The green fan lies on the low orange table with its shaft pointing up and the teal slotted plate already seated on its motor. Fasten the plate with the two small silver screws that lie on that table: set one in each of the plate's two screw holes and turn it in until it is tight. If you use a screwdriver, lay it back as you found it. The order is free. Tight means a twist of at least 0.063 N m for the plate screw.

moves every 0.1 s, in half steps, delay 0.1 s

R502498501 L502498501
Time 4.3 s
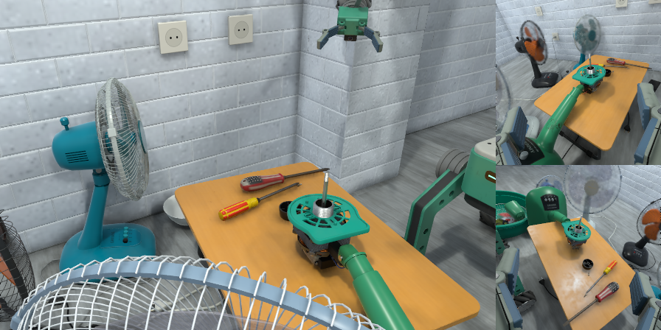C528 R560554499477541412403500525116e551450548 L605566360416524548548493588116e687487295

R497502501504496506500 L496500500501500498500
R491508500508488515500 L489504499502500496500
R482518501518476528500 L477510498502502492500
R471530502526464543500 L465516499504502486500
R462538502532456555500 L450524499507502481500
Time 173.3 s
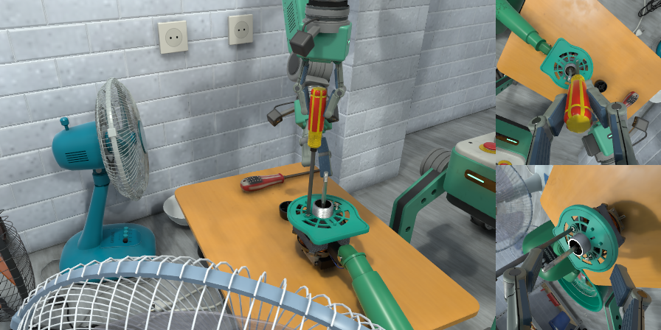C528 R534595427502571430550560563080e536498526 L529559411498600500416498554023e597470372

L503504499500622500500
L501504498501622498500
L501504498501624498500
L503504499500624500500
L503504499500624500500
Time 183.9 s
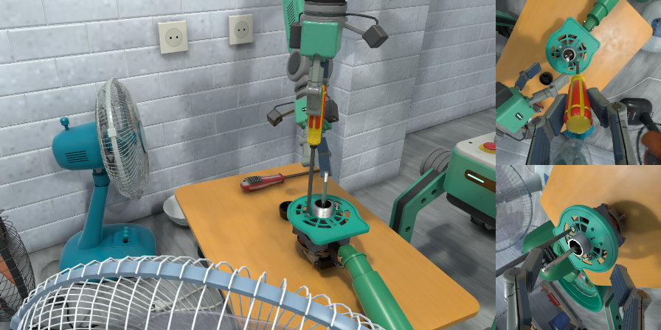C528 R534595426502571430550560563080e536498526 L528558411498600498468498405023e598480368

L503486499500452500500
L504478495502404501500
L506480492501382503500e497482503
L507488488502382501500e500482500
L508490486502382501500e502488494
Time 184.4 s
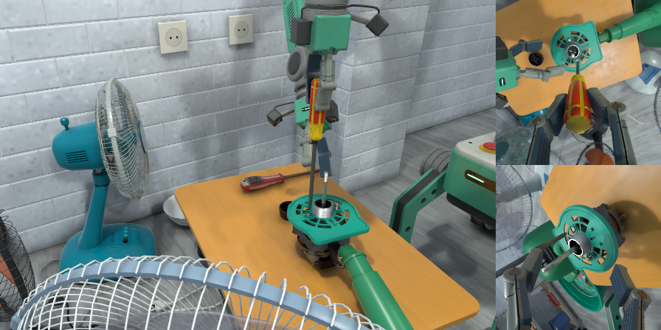C528 R534595427502571430550560563080e536498526 L528555410499600498543498409023e598476367

L512490481502380501500
L519492482500380500500
L522492483500380500500
L524494489500382500500
L528494490501382503500
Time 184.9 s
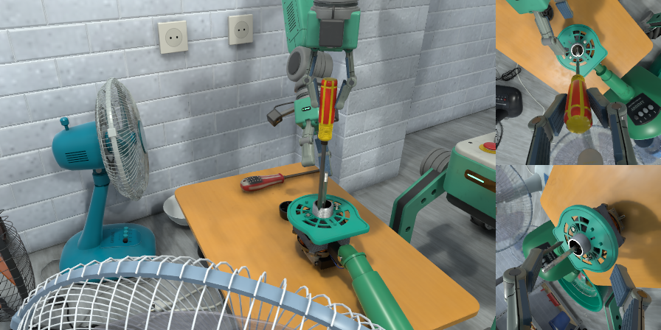C528 R534595426502571430550560563080e536498526 L533554405501600498600499507023e599472362

L532494496501380503500
L532492501502380501500
L531494509502380501500e503472499
L529496514500380500500
L524496519500380500500
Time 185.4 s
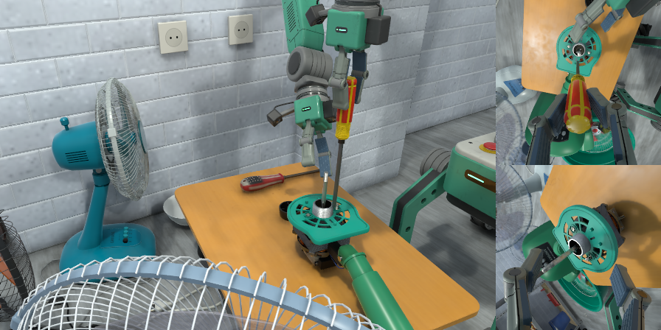C528 R534595426502571430550560563080e536498526 L540553407501600500550500587023e601464359

L521498522502380501500
L514496523502382501500
L510496524500382500500
L505496524499380502500
L504498521501380503500e495476542
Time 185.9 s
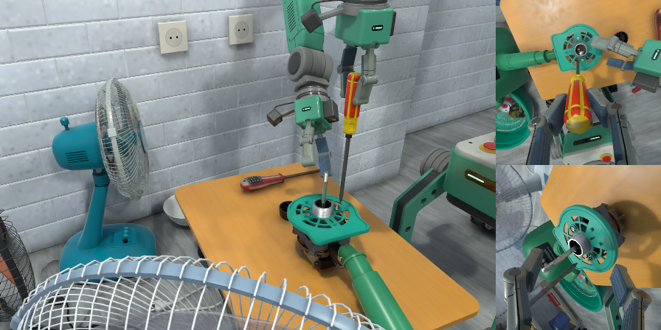C528 R534595426502571430550560563080e536498526 L543554414500600500437499578023e600458365

L499496517501380503500
L497496512502382501500
L498496510502382501500e499494523
L499496506501388503500e497500516
L501496503499428502500
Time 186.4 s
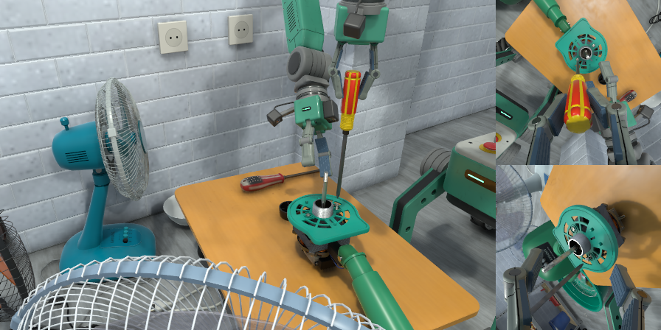C528 R534595426502571430550560563080e536498526 L543554416498600500400498493023e600453372

L503496499500474500500
hold
hold
L501502498501500498500
L500508496
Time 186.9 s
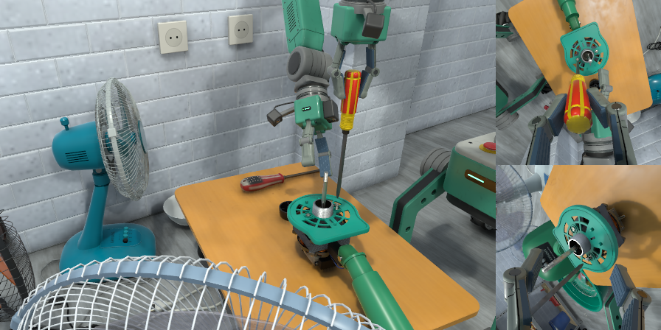C528 R534595427502571430550560563080e536498526 L542554416498600500402498481023e600453373

L500508496
L501506498
hold
L503502499
L501502498
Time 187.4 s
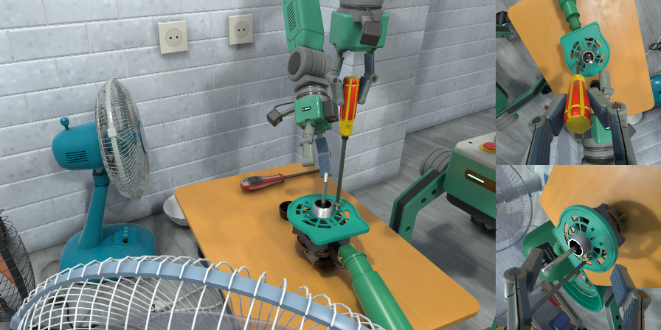C528 R534595427502571430550560563080e536498526 L542556416499600500402499481023e600455373

L503504499500508500500
L503502499500550500500
L504500500500594500500
L503500499500618500500
L503502497501624498500
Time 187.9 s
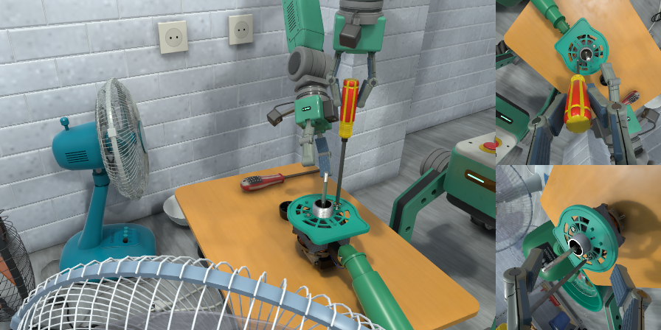C528 R534595426502571430550560563080e536498526 L542557416500600500412500547023e599459369

L503502497501624498500
L503502497503624499500
L503502497501624498500
L503502497501624498500e499526491
L503502497501624498500
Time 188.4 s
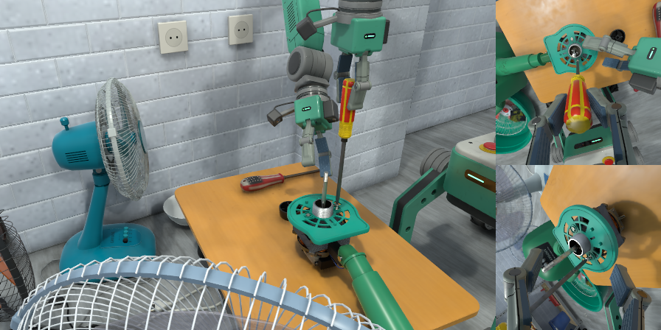C528 R534595426502571430550560563080e536498526 L542557415501600500493500600023e599465364

L503502497500624500500
L503502499500624500500
L501502498501624498500
L501502498499624497500
L501502498500624500500
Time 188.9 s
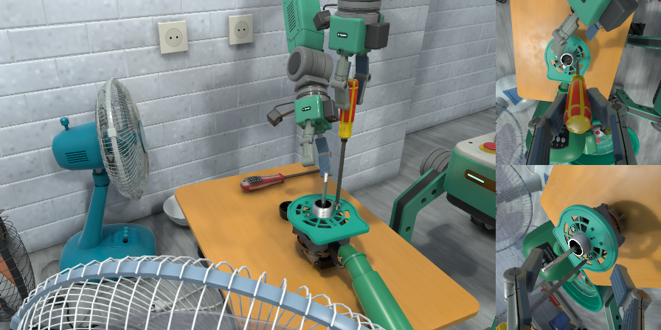C528 R534595427502571430550560563080e536498526 L542557415501600499592500540023e599470362

L501502498500624500500
L500502500500624500500
L500502500498624499500
L502502501500624500500
L502502501500624500500
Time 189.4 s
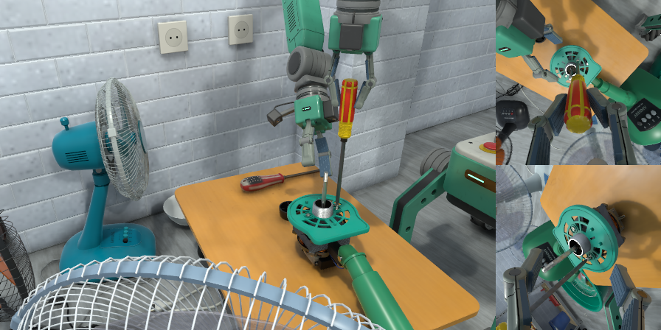C528 R534595427502571430550560563080e536498526 L542557415500600498583499444023e599473361

L502502501500624500500
L502502501500624500500
L502502501500616500500
L502502501500574500500
L503502499500528500500
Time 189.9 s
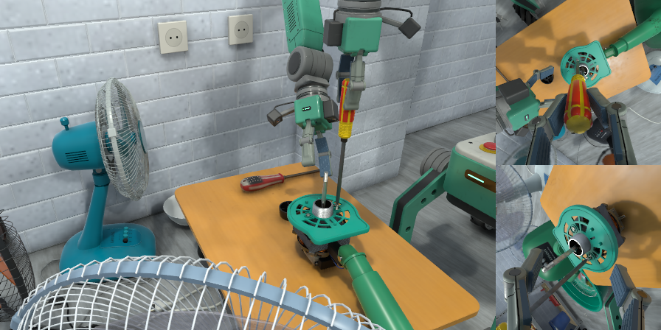C528 R534595427502571430550560563080e536498526 L542557416499600499498499400023e600475360

hold
hold
L502494501
L502490501500492500500
L503488499499452502500
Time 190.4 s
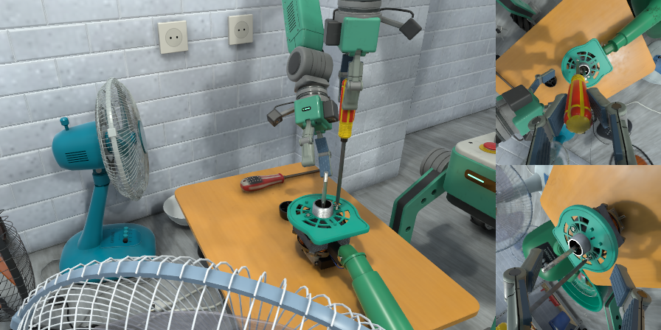C528 R534595426502571430550560563080e536498526 L542557415499600499500499400023e600475360

L503492499499406502500e498488510
L503496499500382500500e496490514
L502496496502378501500
L502496496501378503500
L503496497499378502500
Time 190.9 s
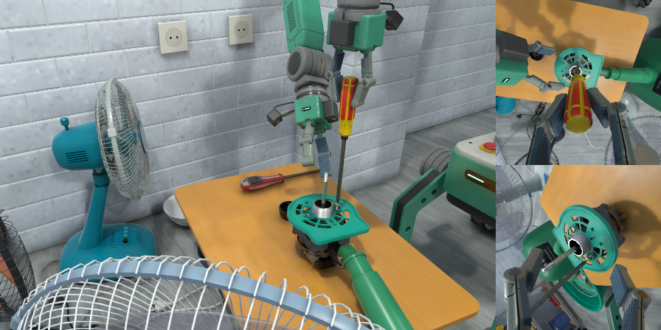C528 R534595427502571430550560563080e536498526 L542556415500600498584499445023e599472361

L504496500500378500500
L504496500502378501500
L503496497502376501500
L505496498500378500500
L504496500499378502500e500482511
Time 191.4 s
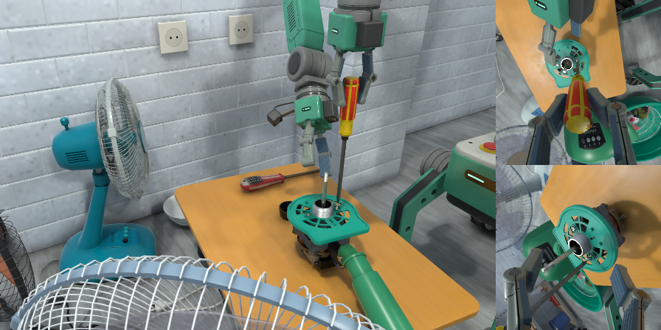C528 R534595426502571430550560563080e536498526 L542556415502600499580499560023e599469362

L504496502499378502500
L504496502500376500500
L504496502502378501500
L502496501501378503500
L502496501500378500500
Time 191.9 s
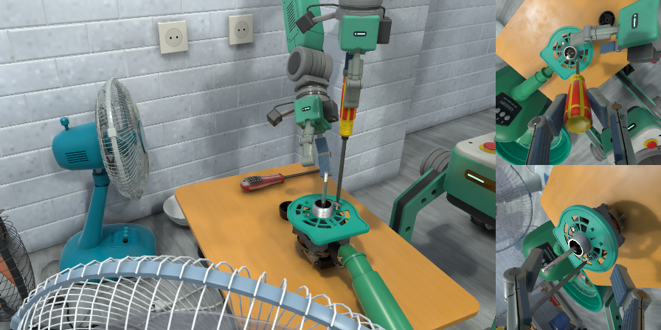C528 R534595426502571430550560563080e536498526 L543556415500600501480499598023e599464364

L501496503500378500500
L502496501500378500500e497482523
L502496501499378502500
L500496500499376502500
L502498501500376500500
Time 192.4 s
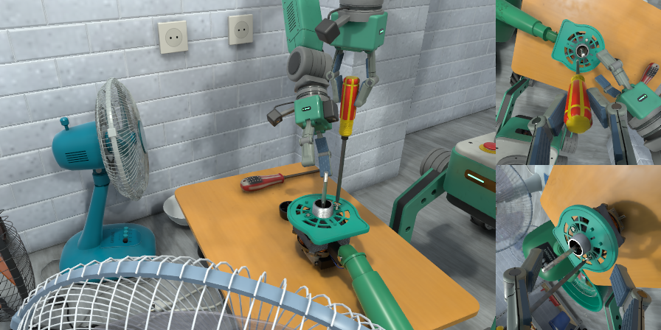C528 R534595426502571430550560563080e536498526 L542556416499600501406499535023e599458369

L500498500502386501500
L500496500499428502500
L502496501500472500500
hold
hold
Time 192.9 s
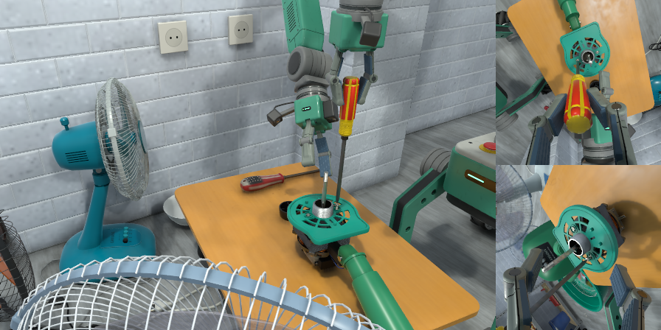C528 R534595427502571430550560563080e536498526 L542556416499600501402499481023e600455372

L501496498
L502498496
L502500496
L503504499500508500500
L503502499500550500500
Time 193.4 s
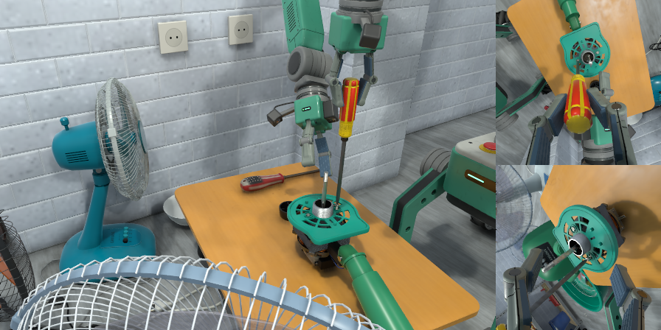C528 R534595426502571430550560563080e536498526 L542557416499600501401499487023e599456372

L504500500500594500500
L505500498500618500500e497528481
L504502500500622500500
L505502498500624500500
L503502497500624500500
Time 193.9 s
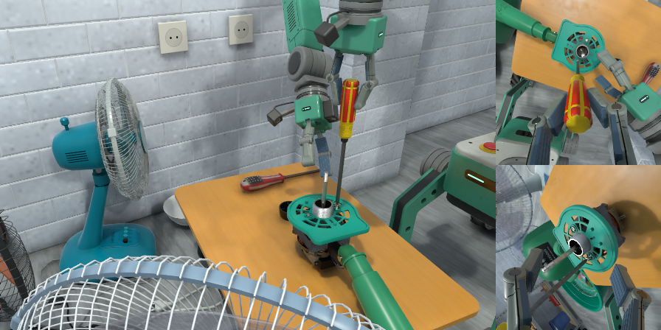C528 R534595427502571430550560563080e536498526 L542557416500600500432500573023e599462367

L503502497501624498500
L502502496501622498500
L503502497501624498500
L503502499500624500500
L501502498500624500500e498520499
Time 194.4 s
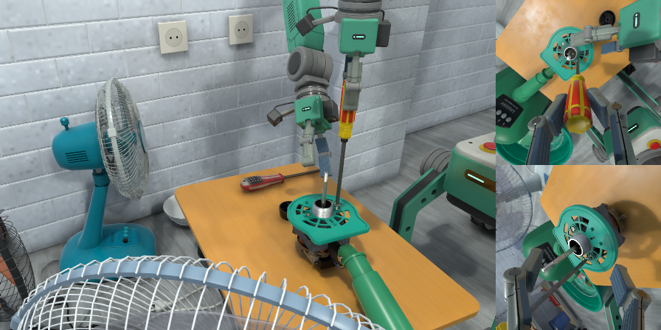C528 R534595427502571430550560563080e536498526 L542557415501600500547500588023e599468363

L501502498501622498500
L501502498500622500500
L501502498500624500500
L500502500498624499500
L500502500498624499500
